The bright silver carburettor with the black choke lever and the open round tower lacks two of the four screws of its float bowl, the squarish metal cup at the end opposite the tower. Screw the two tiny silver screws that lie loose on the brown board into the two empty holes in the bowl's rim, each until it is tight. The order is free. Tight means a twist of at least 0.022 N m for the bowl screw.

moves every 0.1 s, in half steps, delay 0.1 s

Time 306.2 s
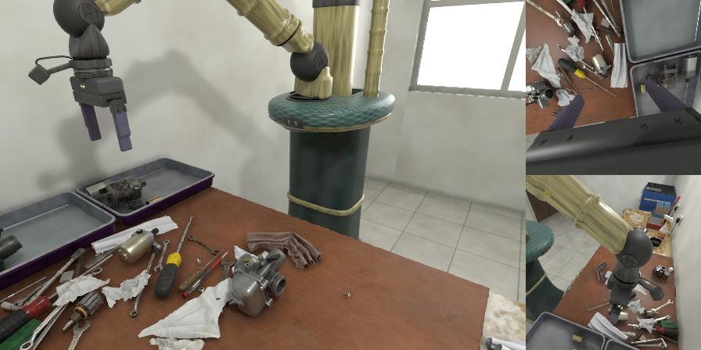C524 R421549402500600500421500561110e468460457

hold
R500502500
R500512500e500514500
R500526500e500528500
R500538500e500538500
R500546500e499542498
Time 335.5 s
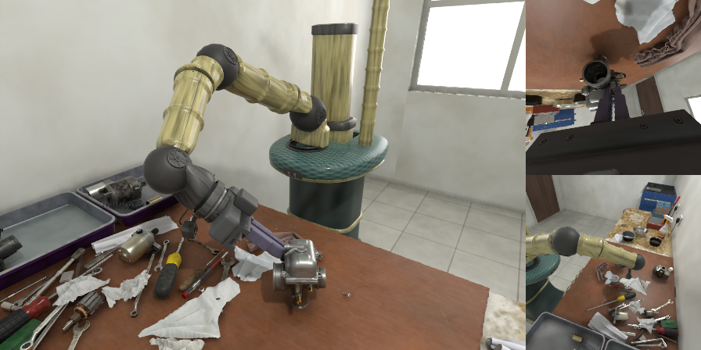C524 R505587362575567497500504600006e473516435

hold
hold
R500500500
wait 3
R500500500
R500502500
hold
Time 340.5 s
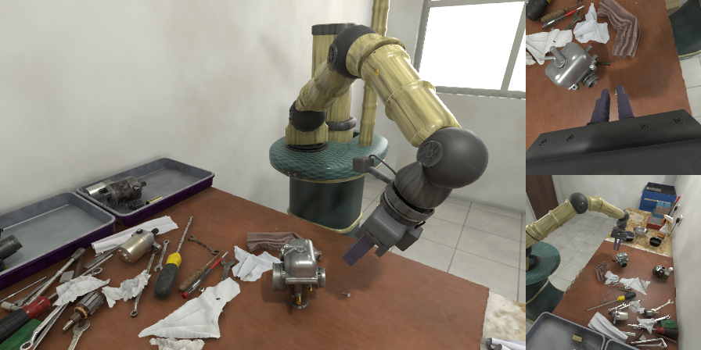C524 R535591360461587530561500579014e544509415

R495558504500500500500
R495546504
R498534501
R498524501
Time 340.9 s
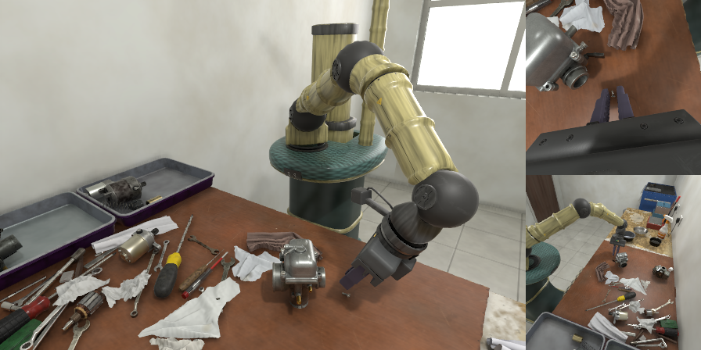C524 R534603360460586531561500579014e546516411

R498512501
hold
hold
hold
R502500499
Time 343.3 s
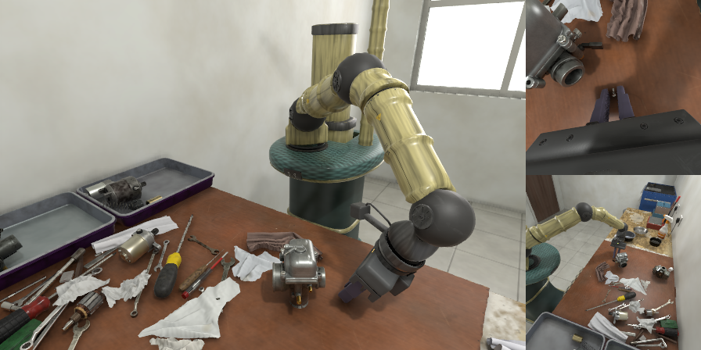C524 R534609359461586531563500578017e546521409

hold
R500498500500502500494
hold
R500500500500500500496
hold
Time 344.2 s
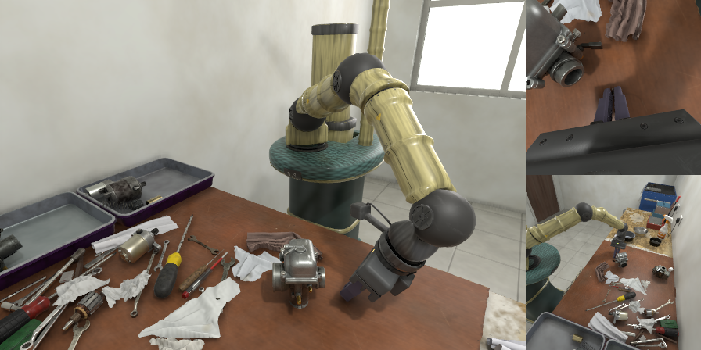C524 R534609359461586532563500578006e546521409

R501474497
R503444496
R506418495500498500500
R508408494504490498500
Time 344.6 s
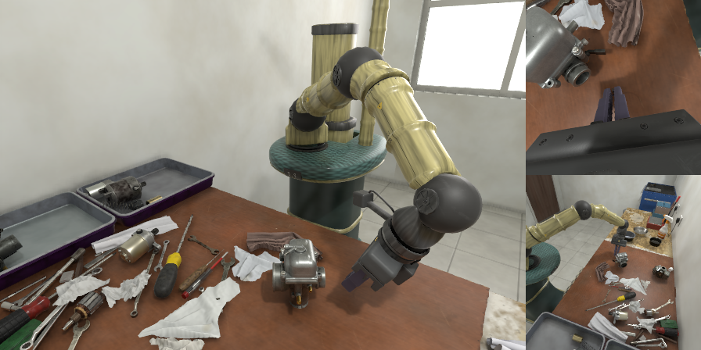C524 R535601358461587532563500578006e546519410

R505418493510470493500
R499438494519450489500
R497456493523442489500
R497470493524440490500
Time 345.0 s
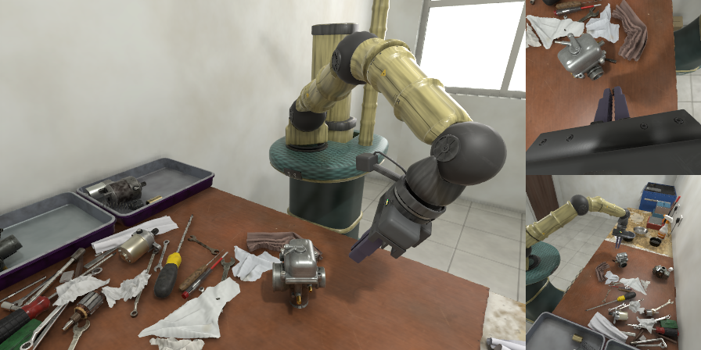C524 R535584357458586529539488591006e546512414

R497476495524440490500
R496480495526440490500
R496484495529440491500
R496486495530440492500e491498500
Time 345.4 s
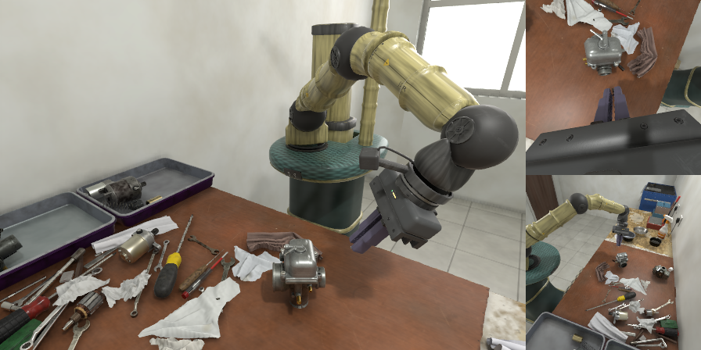C524 R534579355452584525494468595006e545510415

R497488495530440492500
R496488495530442492500
R496488495530442494500
R496490495531442496500
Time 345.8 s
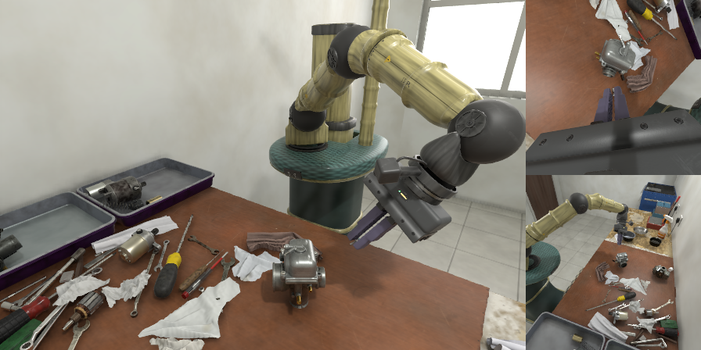C524 R534577354447582521453450573006e544509415

R496492495533442495500
R496492495535442494500
R496490495536444496500
R496490495535444499500
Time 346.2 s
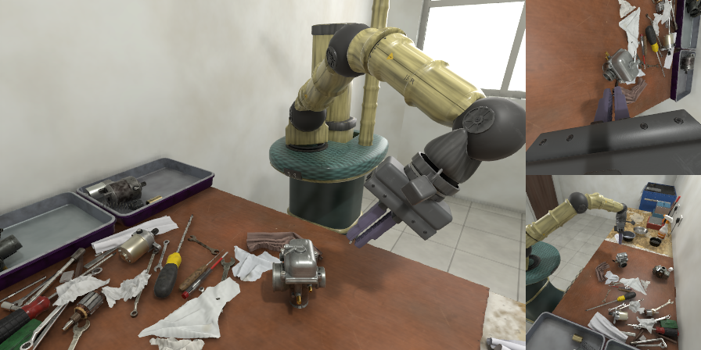C524 R533575353441579517427439531006e543508415

R497492495537444498500
R496490495538446500500
R494492496538446500500e490500498
R496492495540446501500
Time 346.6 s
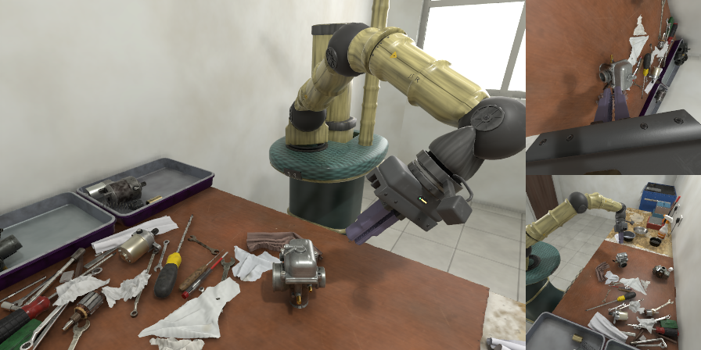C524 R532573352436575513424438481006e543508415

R493494495540448501500
R497494495540448501500
R496494495543448501500
R494496496544450503500
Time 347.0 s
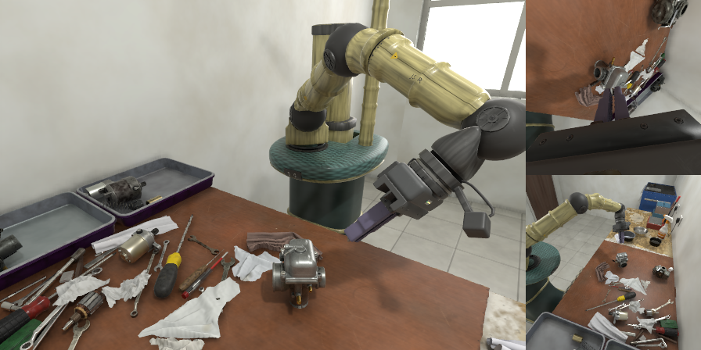C524 R531572351431572509441451436006e542508415

R494500496544450503500
R494500496544450503500
R491502495545452505500
R491512495543454506500
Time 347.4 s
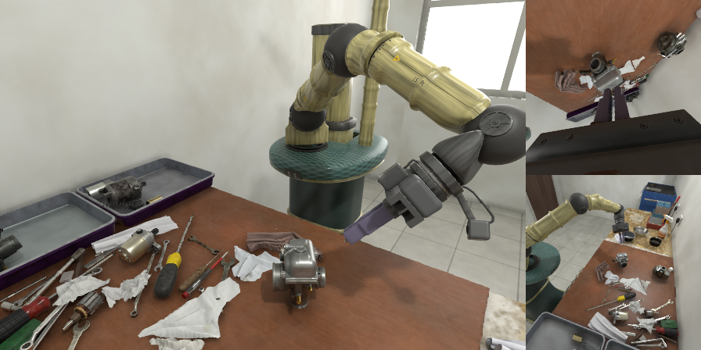C524 R529571350426567505472477407006e541509415

R489530496535464503500
R486542498523476502500
R487546500512488501500e485520487
R491538500
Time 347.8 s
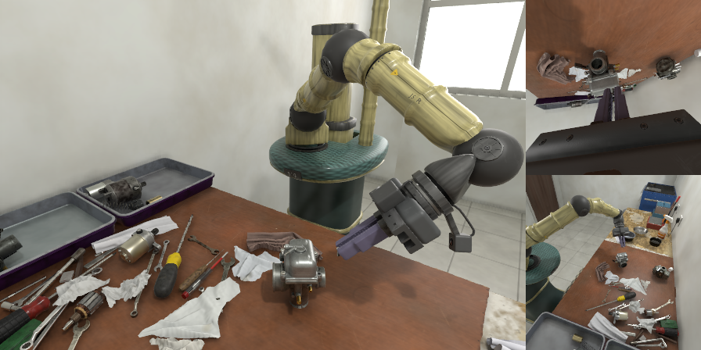C524 R526579349424564503496500400006e540511414

R491530500500500500500
R494522501
R496512502
hold
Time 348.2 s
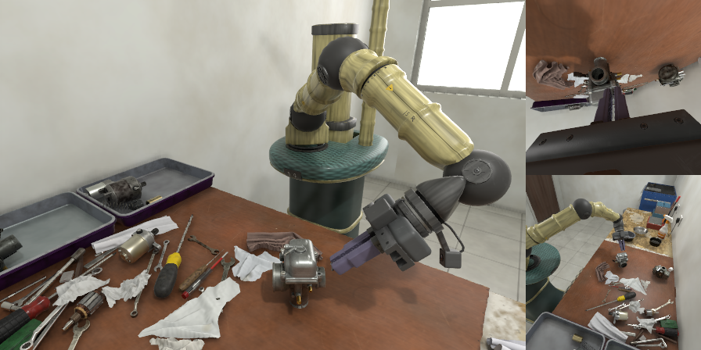C524 R525585349424564503497500400006e538514412

hold
R492500502501500506500
R483500502502498513500
R481500502502498513500
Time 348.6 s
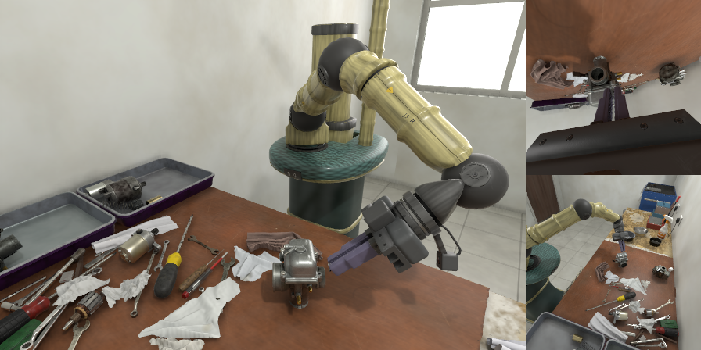C524 R524585349422562503497501400006e539515412

R484500503501498511500
R487502502502498508500
R491504500
R496504500
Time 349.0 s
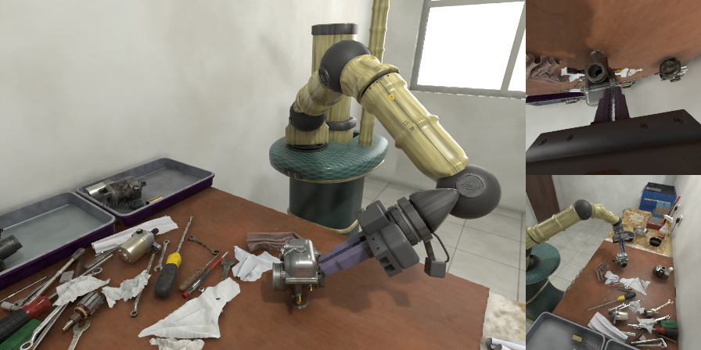C524 R521585350417556502498501400006e539515411

R496502502
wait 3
R500500500
hold
R498502501
hold
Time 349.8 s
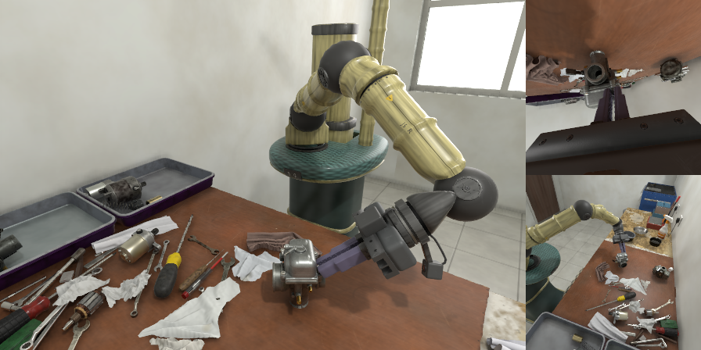C524 R520586350417556502498502400006e539516411

R500502500
R500502500499500498500
R500502500500500496500
R500502500501500493500
R500502500501500493500
R500502500498500492500
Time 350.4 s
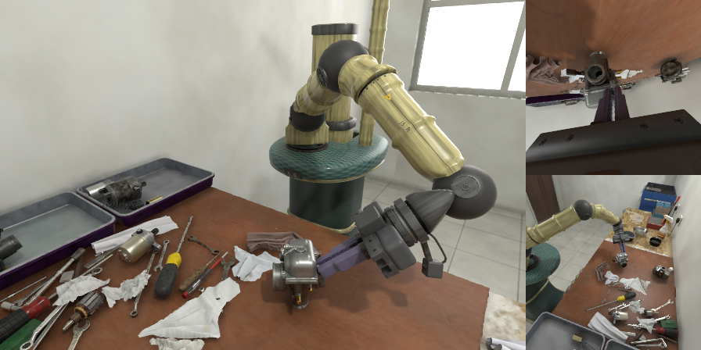C524 R520586350419558502498502400006e538515411

R500502500498500492500
R500502500500500491500
R500502500501500493500
R500502500499500494500
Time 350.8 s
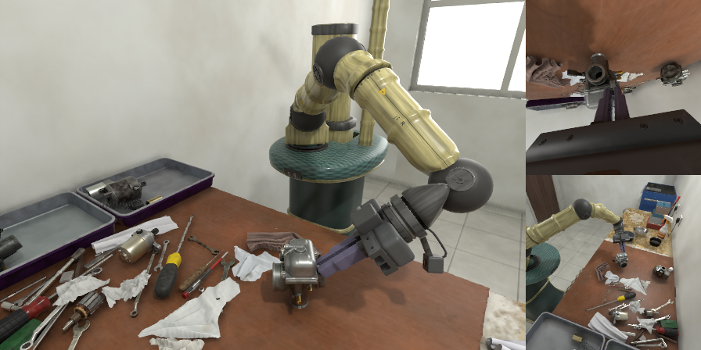C524 R520586350422563502498501400006e536514412

R500502500499500494500
R500502500499500494500
R500502500500500496500
hold
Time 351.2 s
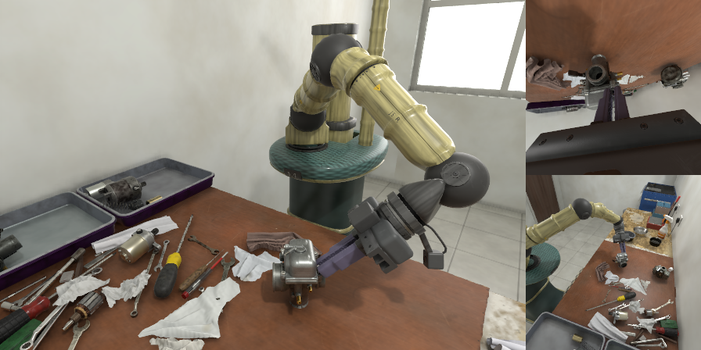C524 R520586350424566502498501400006e535513412

hold
hold
R500500500
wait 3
R500500500499500498500
R499498498501500497500
R499498498499500494500
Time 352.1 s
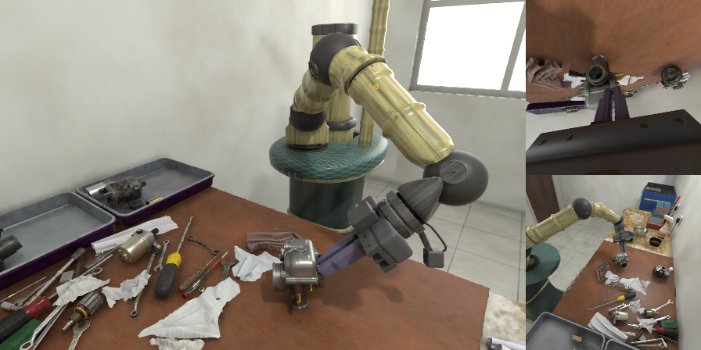C524 R520586350426567502498501400006e534512413

R500498500499500489500
R500498500500500487500
R500498500500500491500
R500500500499500494500
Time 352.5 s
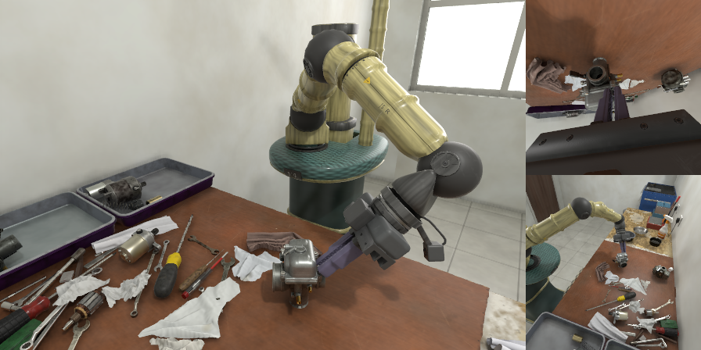C524 R520586349431572502498501400006e532511413

hold
hold
R500500500
R500502500
hold
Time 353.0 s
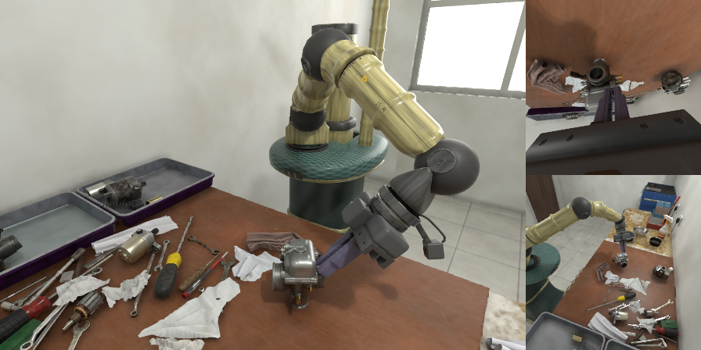C524 R520586349433574502498501400006e531510414

R500502500
hold
R500502500
hold
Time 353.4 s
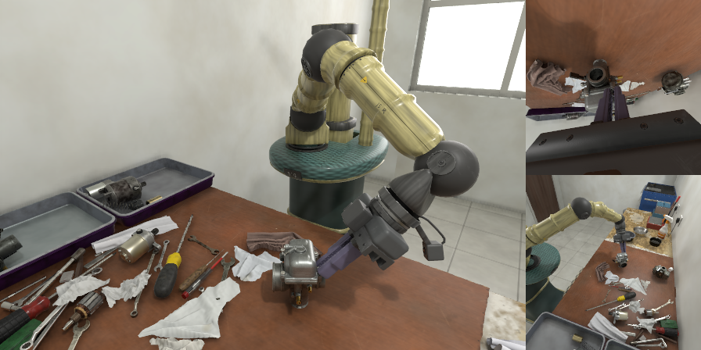C524 R520587349433574502498501400006e531511414

R500502500
hold
hold
R499502503
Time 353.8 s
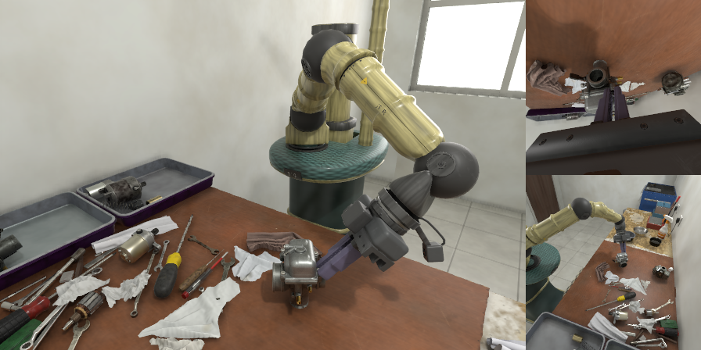C524 R520587349433574502498501400006e531511413

hold
R500500500
hold
hold
